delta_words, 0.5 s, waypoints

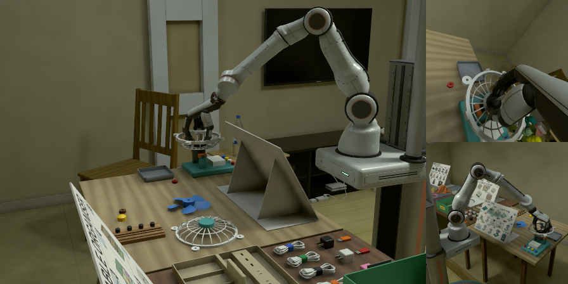R -68 489 1853, -2 100 1, -89 -2 46, 45, tips 21 34 176, 33 100 177, 9 101 177, -14 57 92, -30 55 83. Base. Camera 631, 0 26 97, 100 1 0

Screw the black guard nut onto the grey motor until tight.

R left 1 down 1 tipaway 0 open 5t500496502i500500501m500498501r500500501l500500501 B500500500
